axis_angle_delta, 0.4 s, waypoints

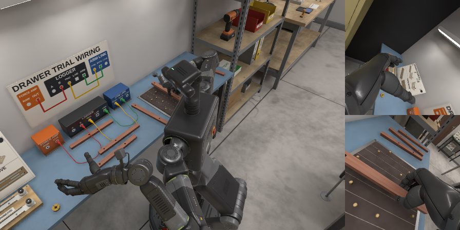R 281 -470 883, 9 -4 -100, -31 -95 1, 22, tips 16 28 124, 20 65 126, 4 64 125, -13 63 122, -28 61 110. L 254 455 1309, 96 -23 -14, -22 -97 9, 96, tips 15 12 123, 21 -106 124, 4 -106 125, -13 -107 122, -28 -104 102. Base. Camera -199 741 1994, 26 -65 -71, -93 -37 0

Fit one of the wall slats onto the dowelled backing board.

right position: -1.6 -4.4 -1.3; rotation: -0.71 -0.47 0.52 1.1; gripper: 0.7; thumb: -0.1 2.1 -0.7; index: 0.0 -1.3 -0.4; middle: 0.1 -0.4 -0.1; ring: 0.1 -0.4 -0.2; little: 0.0 0.1 0.0
left position: 0.1 0.0 0.0; rotation: -0.67 0.73 0.16 0.1
base: 0.0 0.0 0.0
